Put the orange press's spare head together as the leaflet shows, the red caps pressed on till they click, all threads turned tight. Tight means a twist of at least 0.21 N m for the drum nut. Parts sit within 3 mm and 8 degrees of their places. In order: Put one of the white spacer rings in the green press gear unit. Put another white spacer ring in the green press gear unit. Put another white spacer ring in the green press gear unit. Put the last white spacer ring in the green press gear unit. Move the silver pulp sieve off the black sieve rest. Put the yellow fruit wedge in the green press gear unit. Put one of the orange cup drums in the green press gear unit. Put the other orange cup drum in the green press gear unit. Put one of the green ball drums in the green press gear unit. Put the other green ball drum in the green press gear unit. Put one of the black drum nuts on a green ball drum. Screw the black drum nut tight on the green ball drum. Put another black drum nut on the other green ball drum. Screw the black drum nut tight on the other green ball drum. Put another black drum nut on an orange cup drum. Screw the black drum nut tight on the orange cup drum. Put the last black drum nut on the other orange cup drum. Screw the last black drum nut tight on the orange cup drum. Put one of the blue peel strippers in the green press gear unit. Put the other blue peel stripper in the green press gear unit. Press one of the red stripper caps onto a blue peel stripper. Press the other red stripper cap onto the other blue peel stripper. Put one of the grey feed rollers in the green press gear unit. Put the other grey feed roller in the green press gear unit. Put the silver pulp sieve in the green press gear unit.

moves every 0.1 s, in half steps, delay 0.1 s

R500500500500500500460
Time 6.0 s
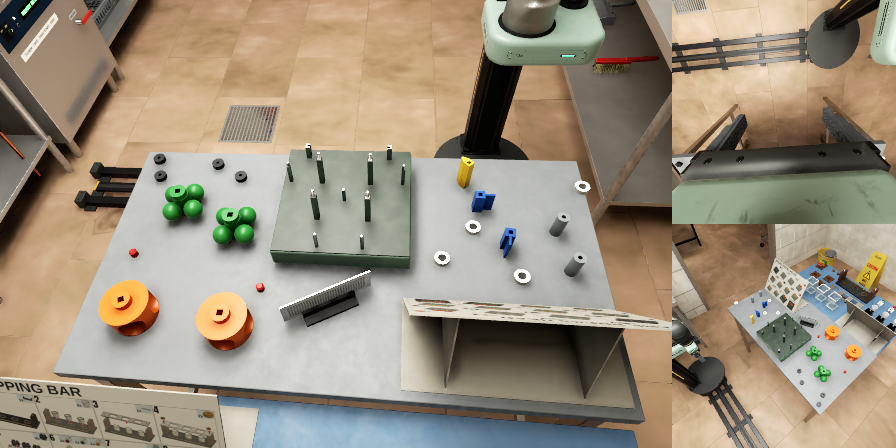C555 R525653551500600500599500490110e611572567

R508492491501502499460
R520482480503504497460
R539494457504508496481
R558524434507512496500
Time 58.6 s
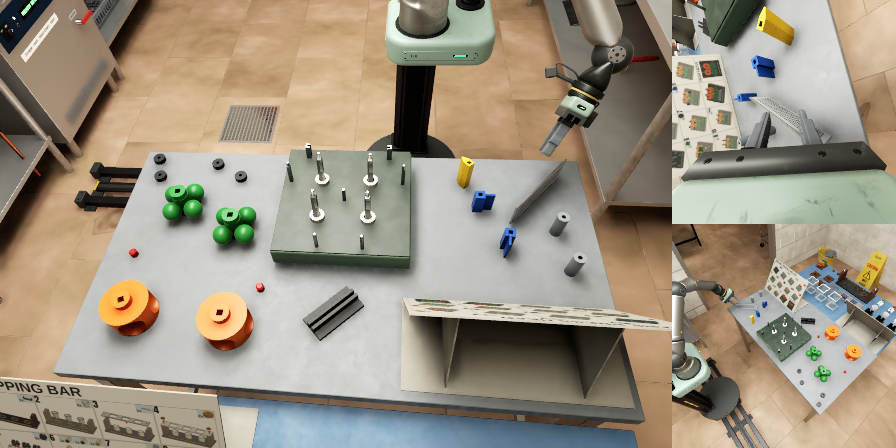C555 R604700434452576457532561572038e594602521

R469502500478560459500
R472500500477562461500
R472500500478562462500
R472500500483562463500
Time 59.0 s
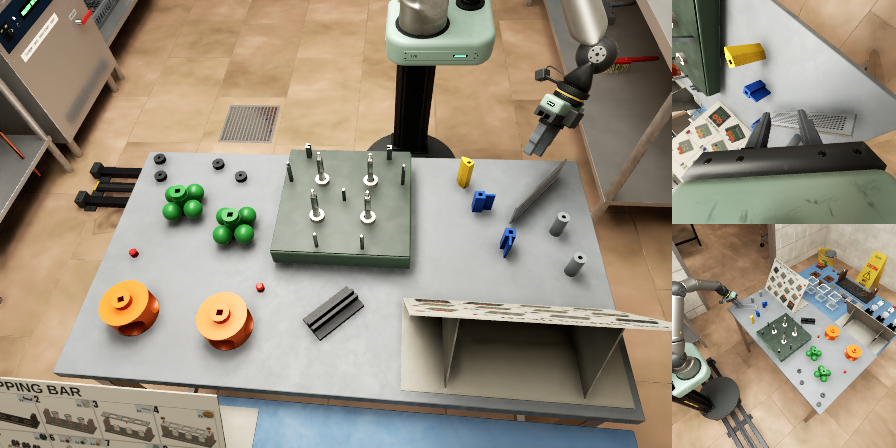C555 R598700434459583463577554535038e590599522

R469500500483564463500
R470500499484566465500
R472500500485568466500
R470500499487568468500
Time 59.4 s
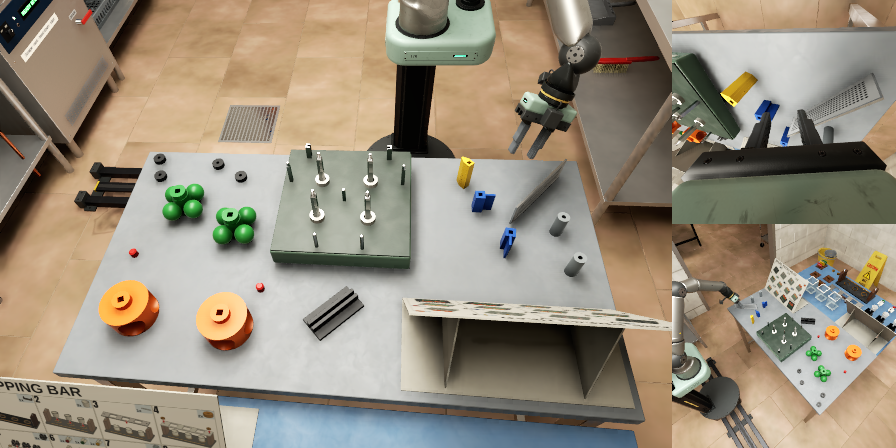C555 R591701434466589470594531485038e586597522

R472500500487568468500
R470500499488568469500
R472500500491568472500
R472500500493570473500
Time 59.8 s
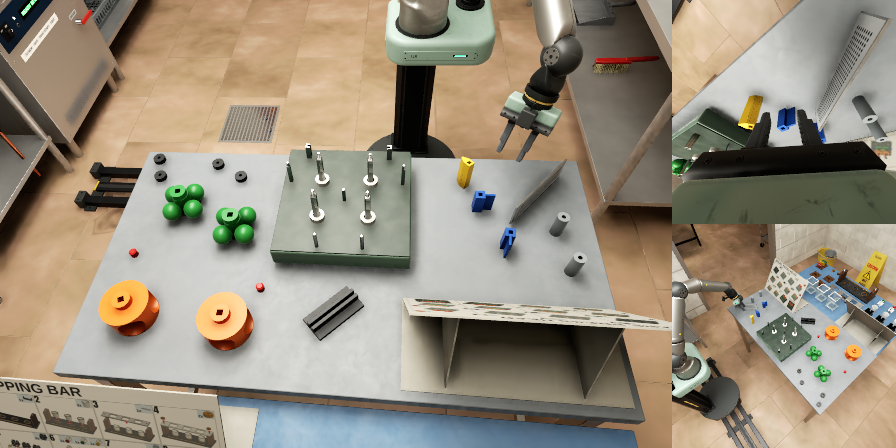C555 R584701434475594477572503431038e582596521

R472500500494572475500
R472500500495572476500
R470500499497572477500
R469500500498572479500
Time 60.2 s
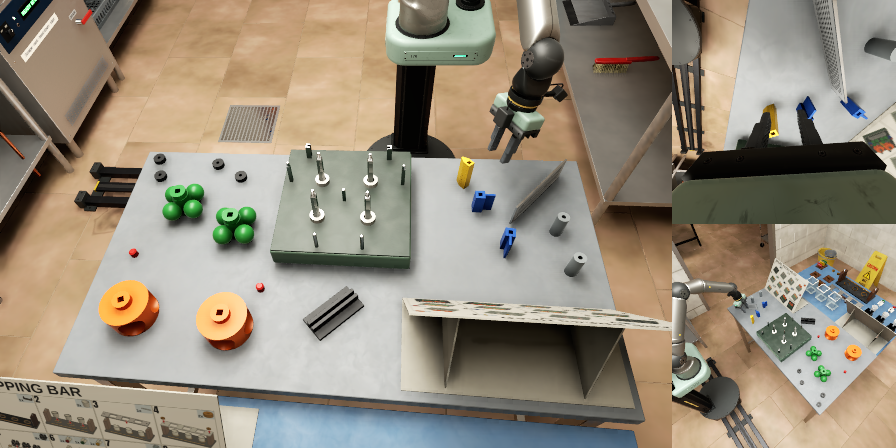C555 R578701434483597485524489404038e579596519

R472500500500572480500
R472500500501574482500
R470500499503574483500
R470500502504574484500
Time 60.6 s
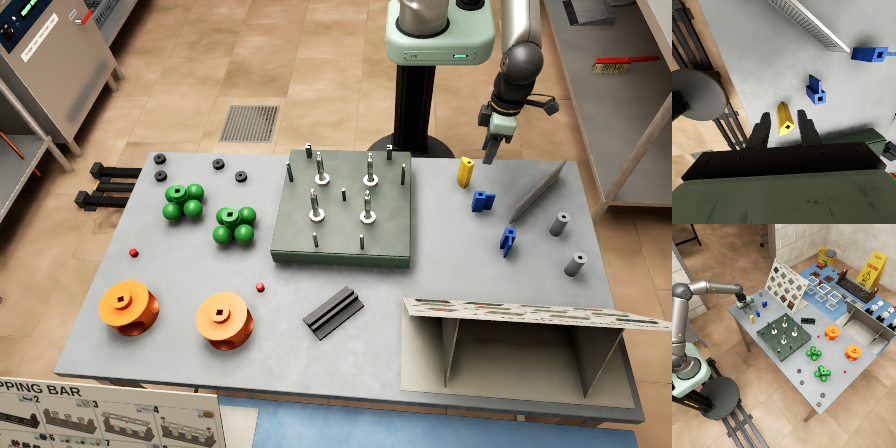C555 R572700434490599491473489404038e577597517

R472502500505574486500
R476502499505564489500
R483504500506552491500
R490504502503534494500
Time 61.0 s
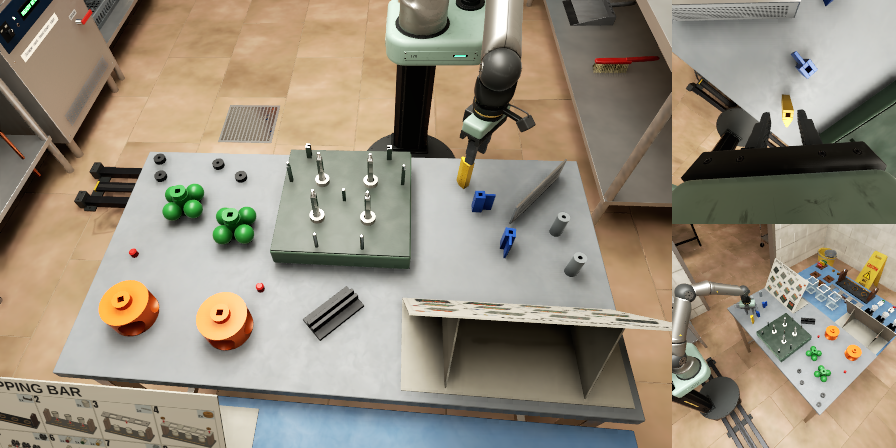C555 R566701434498600498427497432038e576599514

R494502500
R497500500
hold
hold
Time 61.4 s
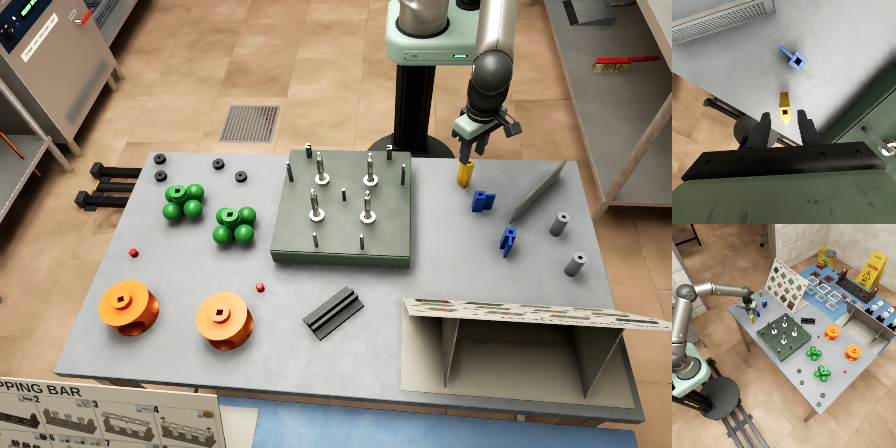C555 R564701434500600500417500444038e575600514

hold
R497514500500496500500
R496528499500494500500
R497534497
R499530499
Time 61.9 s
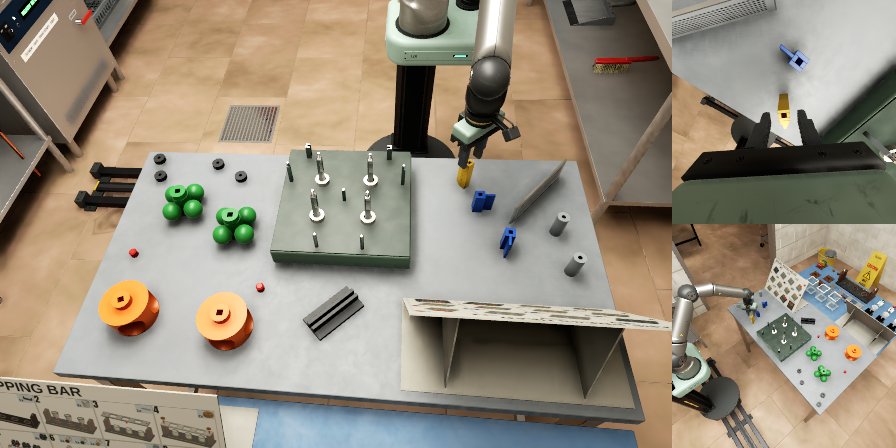C555 R564706434500600500419500441038e575602512

R500522500
R500512500500500500471
hold
hold
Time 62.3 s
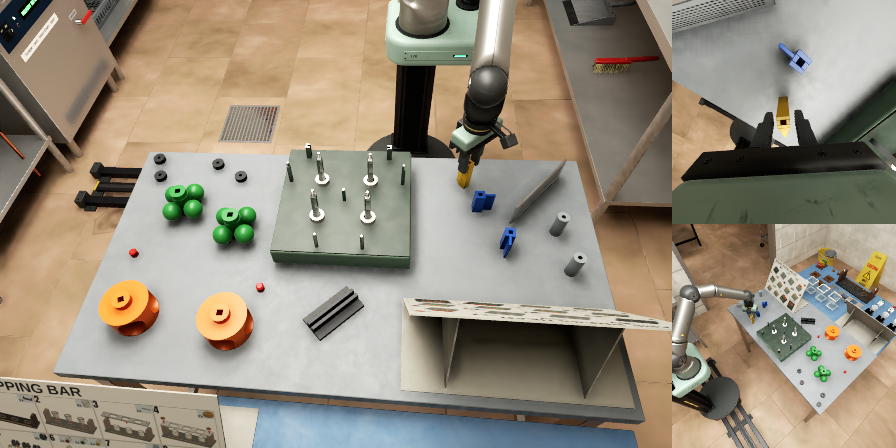C555 R564709434500600500419500441017e575603510

hold
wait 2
R498472493497500500500
R495444482494502500500
R491424455486506497500
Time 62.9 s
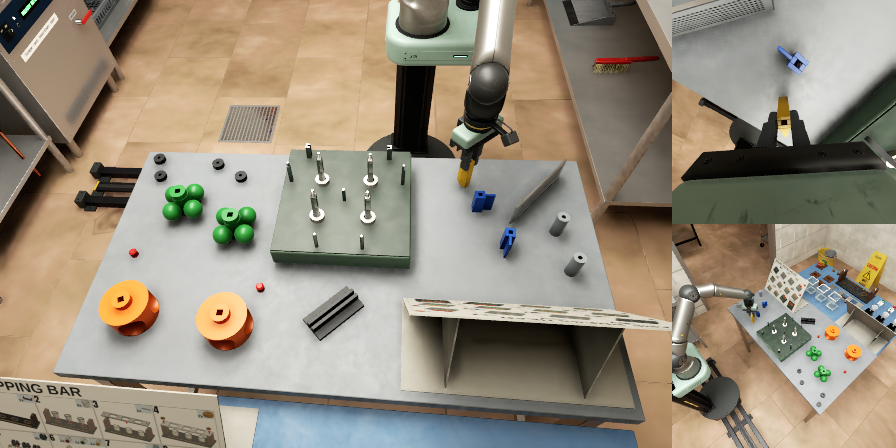C555 R564705433500600498419499442017e575602511

R483420425476510493500
R477432400466516489500
R476448384459518485500
R476460376455518484500
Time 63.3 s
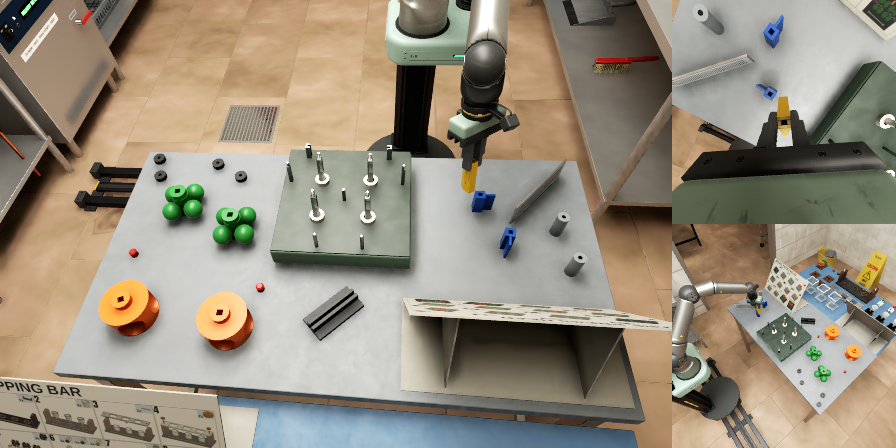C555 R559688412506596474412492452017e569601511

R473462373453518482500
R473462373455518484500
R471466380456518485500
R477472403463514486500
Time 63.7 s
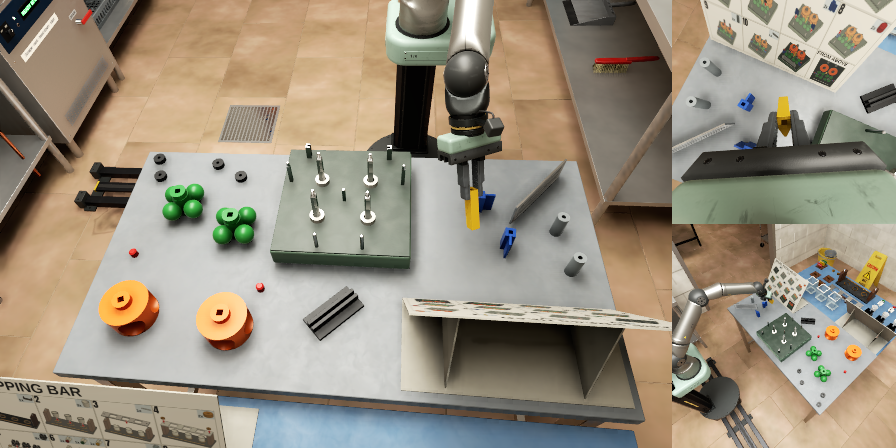C555 R553680384511581443406490468017e562607504

R482478430472510489500
R491488461483506495500
R498496487
hold
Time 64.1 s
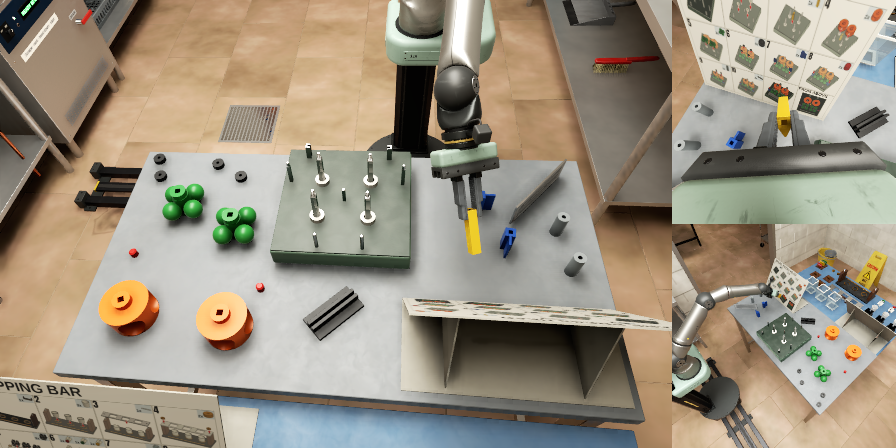C555 R550677375511572432404490474017e558611501

hold
R500502500
hold
R500502500
R501502499
hold
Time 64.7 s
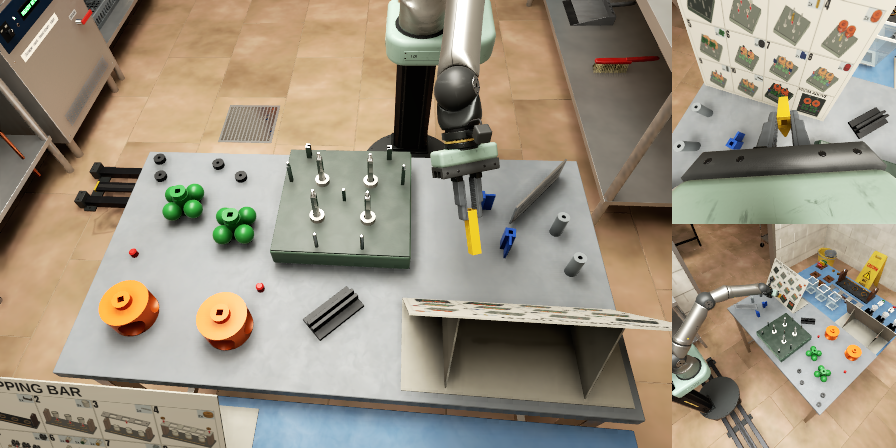C555 R550677375511572432404490474017e558611501

hold
hold
B500498500
B500492500
B500482500
